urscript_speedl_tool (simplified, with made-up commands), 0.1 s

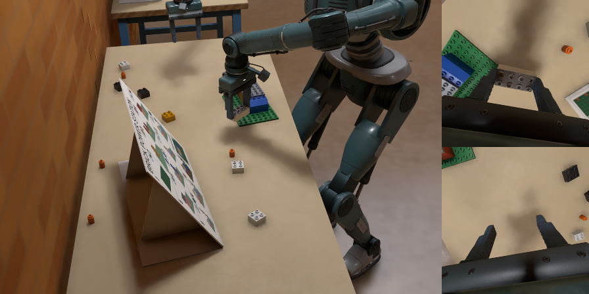R -150 807 1790, 0 100 0, -97 0 -26, 71. L 12 893 1454, 0 100 1, -67 0 -74, 62. Base. Camera 977, -3 58 82, 100 4 0

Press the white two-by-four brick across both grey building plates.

right: speedl(in_tool([0.000, 0.000, 0.000, 0.00, 0.00, 0.00]), a=5)
right: rq_move(89)
left: speedl(in_tool([-0.064, -0.160, -0.038, -0.06, -0.05, -1.04]), a=5)
left: rq_move(130)
set_base([0.000, 0.000, 0.00])
